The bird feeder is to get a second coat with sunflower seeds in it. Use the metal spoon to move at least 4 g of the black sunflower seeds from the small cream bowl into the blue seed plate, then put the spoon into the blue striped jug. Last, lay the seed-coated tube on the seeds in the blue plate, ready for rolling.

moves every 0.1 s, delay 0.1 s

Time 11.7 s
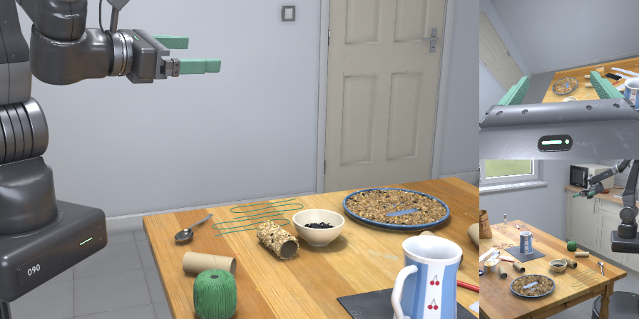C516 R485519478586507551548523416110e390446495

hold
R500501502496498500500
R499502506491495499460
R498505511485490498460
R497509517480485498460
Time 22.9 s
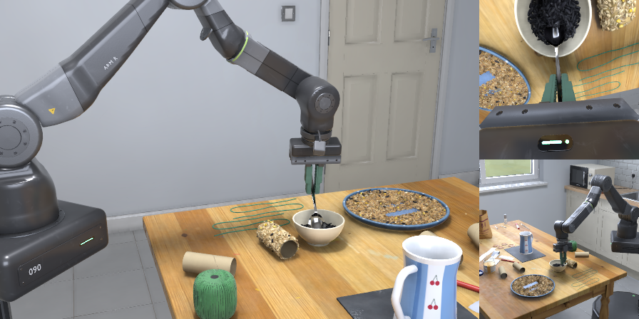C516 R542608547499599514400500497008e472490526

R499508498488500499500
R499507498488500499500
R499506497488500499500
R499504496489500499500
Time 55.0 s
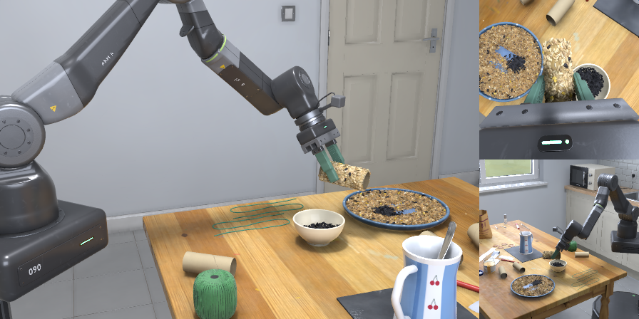C516 R559597541544585471447498415048e467488534

R546512521501486500500
R545514521500486499500
R543519520500486499500
R541522518501486499500
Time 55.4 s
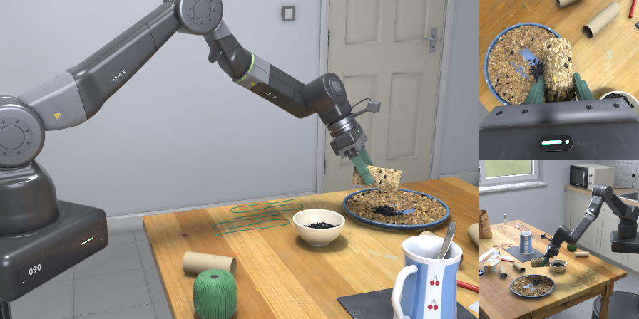C516 R580602550547586481466498406048e477505537

R535523515501489497500
R526523511501494496500
R514524506
R505523502501499499500
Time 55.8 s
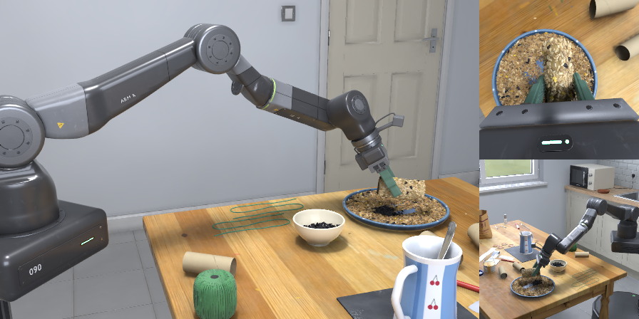C516 R596613556552585489480500402048e485524539

R501518500
R499512499500500499500
R498506500
R498501500
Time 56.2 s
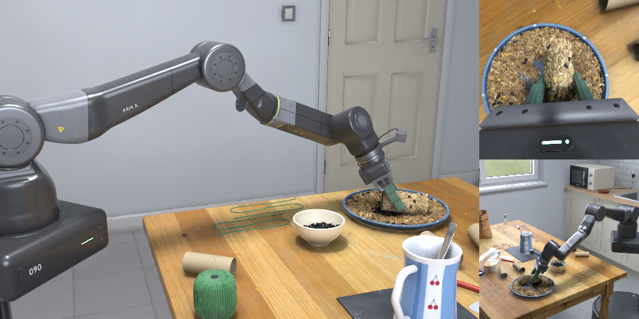C516 R598621557553584490481500402048e487532539

hold
hold
hold
hold
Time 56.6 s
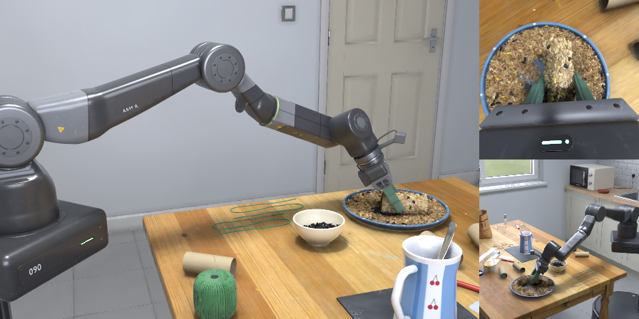C516 R597622557553584490481500402048e487532539

hold
hold
R499499499500500500524
hold
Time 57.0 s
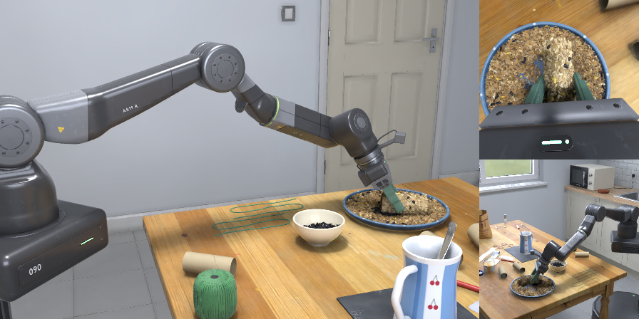C516 R597622557553584490481500402048e487532539

hold
hold
R499499500
hold
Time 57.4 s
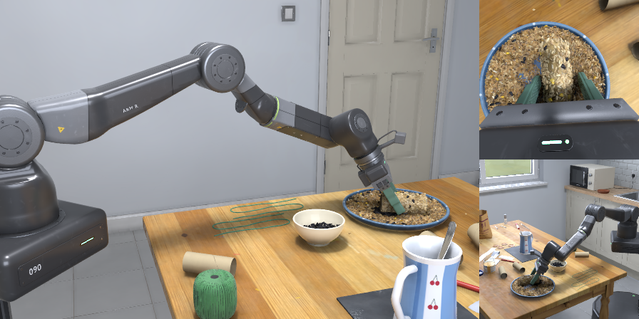C516 R597622557553584490481500402072e487532539

R497494500
R494486501
R490476501
R487469501
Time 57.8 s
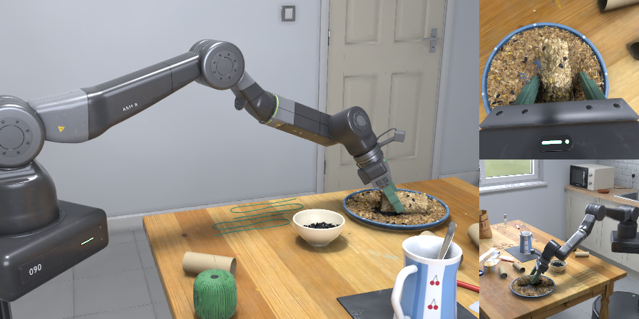C516 R597619557553584490481500402072e486529539

R485462502
R483458503
R483459502
R485463501
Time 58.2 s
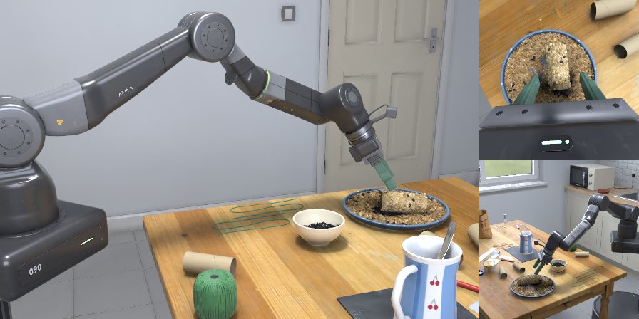C516 R591604558553584490481501402072e481514539

R489471501
R492479501
R495487501
R497494500
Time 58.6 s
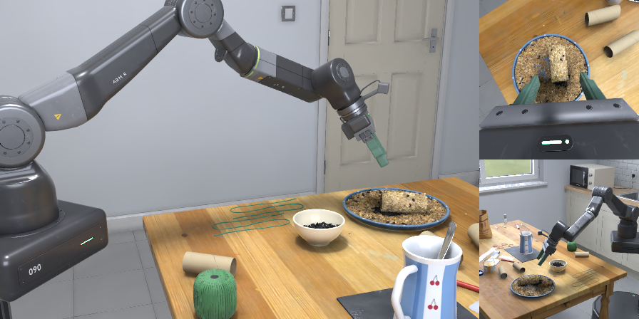C516 R586592559553584490481500402072e476503538

hold
hold
hold
hold
R498498500
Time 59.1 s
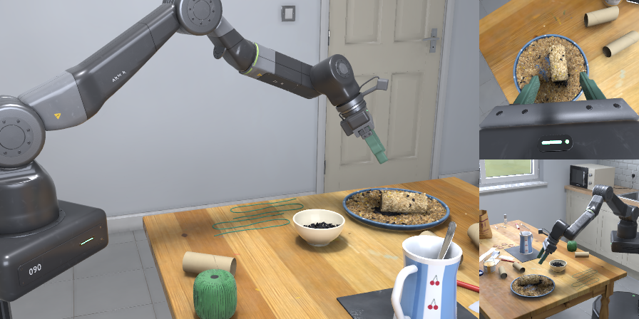C516 R586590559553584490481500402072e476502538

hold
hold
hold
hold
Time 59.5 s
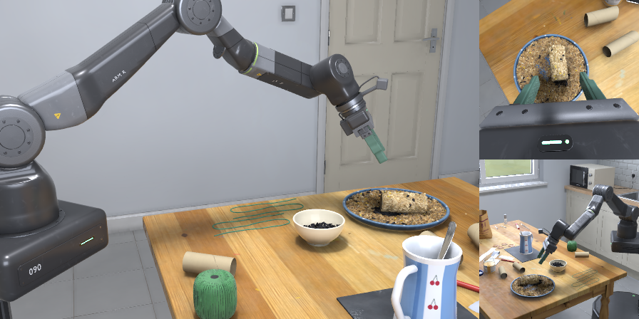C516 R586590559553584490481500402072e475502538

hold
hold
hold
hold
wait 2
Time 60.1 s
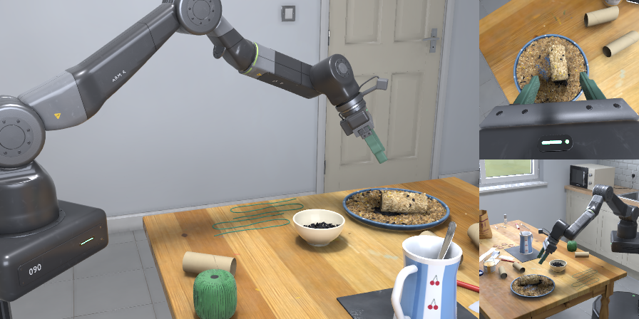C516 R586590559553584490481500402072e475502538

hold
hold
hold
hold
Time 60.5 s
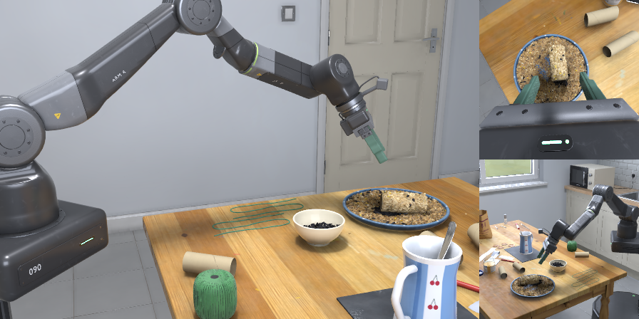C516 R586590559553584490481500402072e475502538

hold
hold
hold
hold
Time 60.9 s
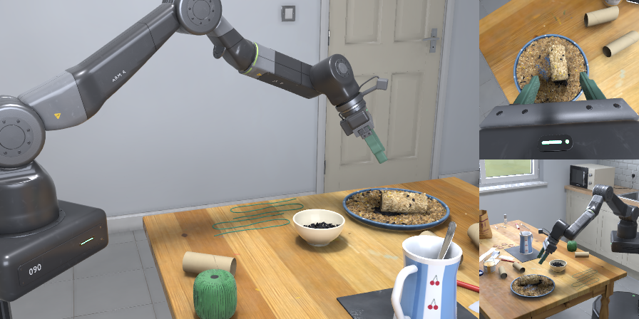C516 R586590559553584490481500402072e475502538

done
